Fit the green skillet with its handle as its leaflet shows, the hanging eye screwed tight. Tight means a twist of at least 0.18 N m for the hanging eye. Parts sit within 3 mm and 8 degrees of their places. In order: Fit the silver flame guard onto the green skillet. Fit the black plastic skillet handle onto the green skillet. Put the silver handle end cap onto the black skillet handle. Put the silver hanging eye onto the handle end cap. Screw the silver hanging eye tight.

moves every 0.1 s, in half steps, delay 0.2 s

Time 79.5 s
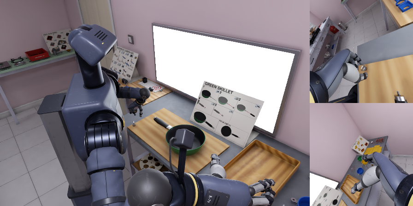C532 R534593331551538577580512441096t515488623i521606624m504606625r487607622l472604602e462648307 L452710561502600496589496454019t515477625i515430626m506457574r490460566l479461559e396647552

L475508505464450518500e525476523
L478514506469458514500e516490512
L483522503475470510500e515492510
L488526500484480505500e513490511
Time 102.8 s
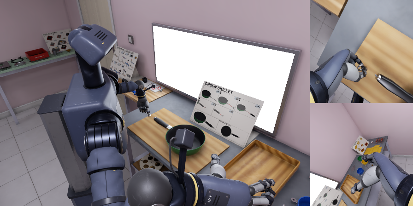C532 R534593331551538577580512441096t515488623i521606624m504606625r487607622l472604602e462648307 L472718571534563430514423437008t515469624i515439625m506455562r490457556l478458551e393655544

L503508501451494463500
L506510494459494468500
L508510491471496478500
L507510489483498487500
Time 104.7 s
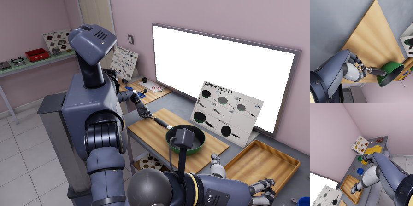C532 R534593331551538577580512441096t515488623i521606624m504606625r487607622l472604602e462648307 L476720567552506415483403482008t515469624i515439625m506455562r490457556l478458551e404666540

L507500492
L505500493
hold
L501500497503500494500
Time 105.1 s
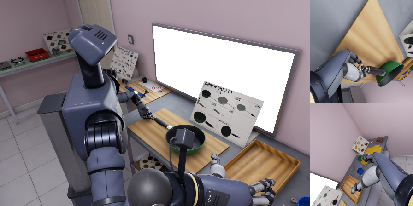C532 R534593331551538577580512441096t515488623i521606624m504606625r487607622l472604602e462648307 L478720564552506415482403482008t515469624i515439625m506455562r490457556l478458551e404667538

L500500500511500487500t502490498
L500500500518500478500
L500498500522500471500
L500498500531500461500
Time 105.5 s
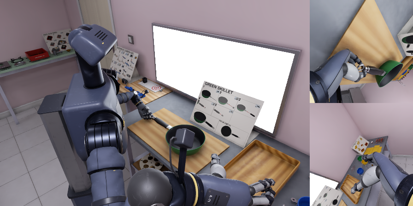C532 R534593331551538577580512441096t515488623i521606624m504606625r487607622l472604602e462648307 L478720564552507415478405479008t515469624i515439625m506455562r490457556l478458551e403668537

L502500499538500450500
L502500499542498446500
L502498499544500445500t499491497
L500498500551504448500
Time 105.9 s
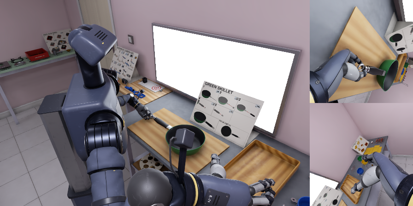C532 R534593331551538577580512441096t515488623i521606624m504606625r487607622l472604602e462648307 L478720564554511417453422460008t516469624i515438625m506455562r490457556l478458551e400672529

L502496499556506454500
L501494497560506461500
L499494498564506463500
L498494497568504466500
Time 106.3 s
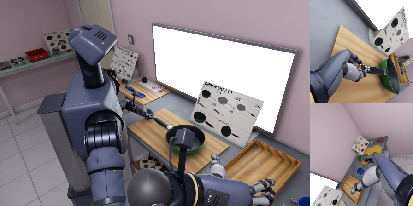C532 R534593331551538577580512441096t515488623i521606624m504606625r487607622l472604602e462648307 L479720564558522422428470438008t516469624i515438625m506455562r490457556l478458551e402679517

L497494495571498466500
L497494495571494466500
L496496493566490467500
L496498493554490474500
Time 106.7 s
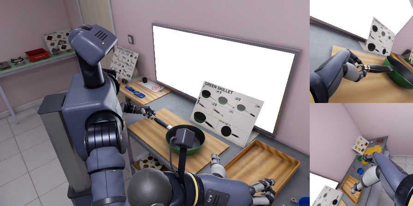C532 R534593331551538577580512441096t515488623i521606624m504606625r487607622l472604602e462648307 L479719564566543438426522436008t515469624i515438625m506455562r490457556l478458551e405683507

L497498495537492481500
L499500498520496491500
hold
L500500500
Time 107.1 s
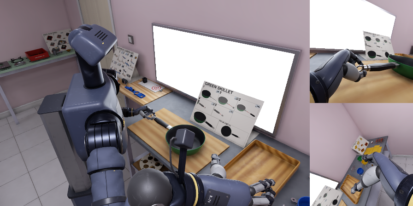C532 R534593331551538577580512441096t515488623i521606624m504606625r487607622l472604602e462648307 L479719563577549459437555446008t515469624i515438625m506455562r490457556l478458551e408686500

L500500500500500500500
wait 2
Lt499492498i501507498
Lt499503501i500494502m500500502r500500501
Lt499517503i499477503m500502504r500502502l500500501
Lt499533501i498467501m500502507r500502506
Lt501537499i500465497m500501509r500501506l501503505
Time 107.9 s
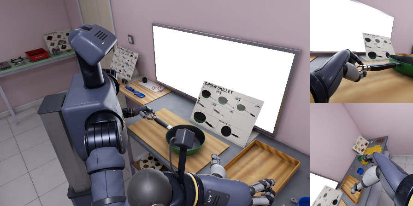C532 R534593331551538577580512441096t515488623i521606624m504606625r487607622l472604602e462648307 L479719563578549460437556446015t515473625i515431627m506455564r490457556l478458551e408686500

Lt501526497i501477495m500500507r500501504l501502504
Lt501515497m500499505r500500502
Lm500500502r500500502l500500502
Lt500503499m500500501r500500502
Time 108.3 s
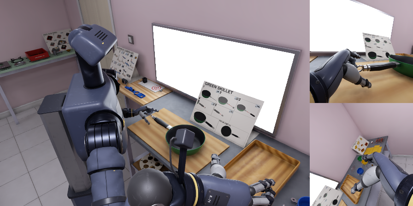C532 R534593331551538577580512441096t515488623i521606624m504606625r487607622l472604602e462648307 L479719563578549460437556446067t515509624i515398625m506457573r490459562l479461555e408686500

Lr500500502l500500502
L498500501t500493501i500507500r500501503l501500503
L496500505t500485501i500511500
L491500512t500485499
L486500520498500501500t500487494i500511490l500500501
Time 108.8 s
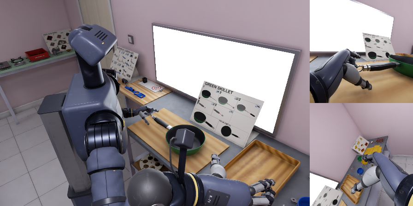C532 R534593331551538577580512441096t515488623i521606624m504606625r487607622l472604602e462648307 L478719564577549460437556446059t515505624i515405626m506457574r490460566l479461559e408686501

L483502523491502505500t500489487i501513483
L487506521480506514500t500489485i501511484
L492508518466508522500t501489488i501509491
L498508513454510529500t501487493i501510497
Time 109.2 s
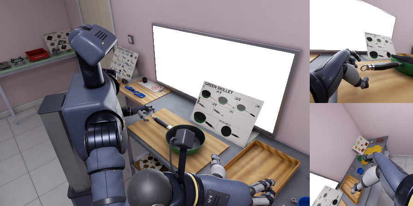C532 R534593331551538577580512441096t515488623i521606624m504606625r487607622l472604602e462648307 L475720568574550455433549444034t516488613i516422610m506457574r490460567l479461560e407684506

L503508505445508532500i501511499
L504508502439506535500t500492499i500502499
L501506502438504536500t500500499i500500499m500500499r500500499l500500499
L500502500437500534500t500504500i500502500m500500501l501500500
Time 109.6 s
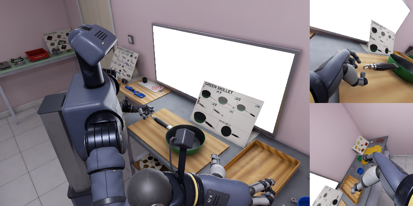C532 R534593331551538577580512441096t515488623i521606624m504606625r487607622l472604602e462648307 L475721569560542432423508437016t517475606i517432607m506457574r490460567l479461560e403680517

L500502500437494534500t501500500m500500501
L499500498437490534500i500504501m500500501
L499500498438486536500t500496500i500503500
L499500498440484537500t500496500i500502500
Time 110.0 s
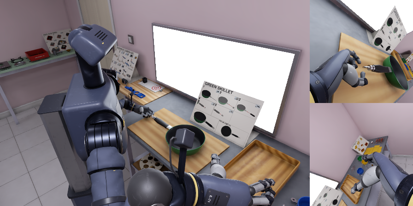C532 R534593331551538577580512441096t515488623i521606624m504606625r487607622l472604602e462648307 L475721568554524419427465441017t517476606i517433607m506457575r490460566l479461559e403677523

L499500498440480537500t500496500e485482518
L499498498441478538500t500500499i500501500m500500499
L499500498444474539500t500498499i501504499m500500498r500500498l500500499
L499498498449472539500t500497499i501506498m500500497r500500497l500500497
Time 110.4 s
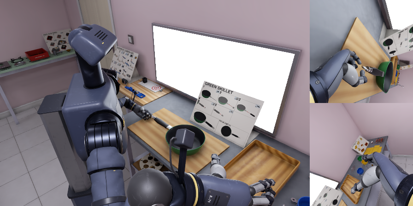C532 R534593331551538577580512441096t515488623i521606624m504606625r487607622l472604602e462648307 L475720568561503421449425458011t517472606i518435608m506457575r490460566l479461559e400673527

L499498498451470542500m500500497r500500497
L499496498454470545500t500500501i499497501m500500502r500500502l500500501
L499496498456470548500m500500502r500500502l500500502
L500498500457470550500
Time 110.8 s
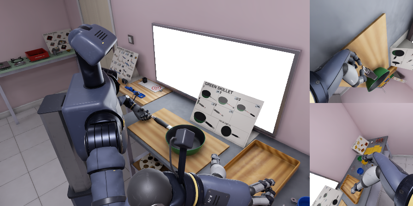C532 R534593331551538577580512441096t515488623i521606624m504606625r487607622l472604602e462648307 L475719568579497439487402488006t517469605i518440606m506457572r490460563l479461557e394669529

L502498499459472553500m500500501r500500501l500500501
L502498499463474556500
L502496499466476557500
L501496502467478558500
